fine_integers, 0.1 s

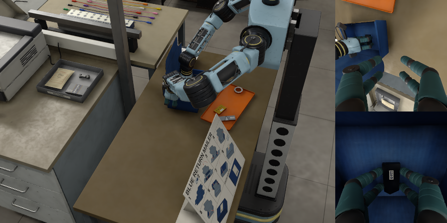R 421 -43 18, 5 1 -100, -5 100 0, 30, tips 19 -23 130, 19 24 131, -19 24 131, -19 -23 131. L 404 192 195, 14 -42 -90, 2 91 -42, 35, tips 19 26 131, 19 -26 131, -19 -26 131, -19 26 131. Base. Camera -50 1432 1491, 25 -64 -72, -94 -33 -4
42099,-4314,1821,-811,30946,80,3031,1855,-2279,13034,1857,2372,13059,-1857,2427,13070,-1857,-2269,13064,40411,19157,19536,-249,29257,-6483,3544,1861,2608,13084,1857,-2556,13082,-1857,-2551,13080,-1857,2569,13114,0,0,0

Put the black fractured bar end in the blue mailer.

42071,-4302,1754,-810,30923,72,3532,1829,-2475,13027,1857,2532,13055,-1857,2576,13058,-1857,-2451,13042,40437,19162,19533,-246,29244,-6491,3541,1861,2626,13088,1857,-2587,13088,-1857,-2653,13089,-1857,2600,13120,-2,-5,1
